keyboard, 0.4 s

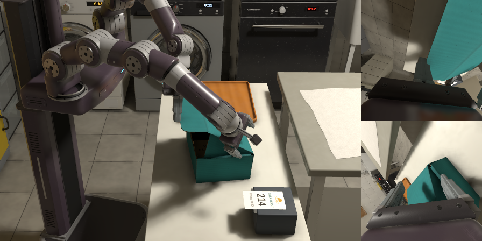R 190 844 1240, 37 74 55, -41 67 -62, 93. L -15 790 1285, -5 94 -32, 99 9 12, 0. Base. Camera 986, 0 53 85, 100 0 0

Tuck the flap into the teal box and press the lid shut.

L> d1 f9 l1
